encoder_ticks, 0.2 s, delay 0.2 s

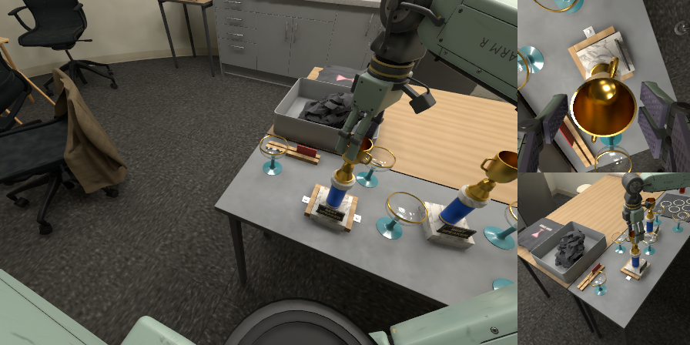R joints 59 117 -74 104 -59 97 167, 662 2 1020, -1 0 -100, -90 44 1, 69. Torso joints 609. Base. Camera 228 34 1337, 61 29 -74, 43 -90 0
2725,3384,1208,3234,1378,3156,3945,69,609,0,0,2048

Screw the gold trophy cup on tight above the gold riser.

2698,3338,1263,3212,1347,3230,3580,69,609,0,0,2048
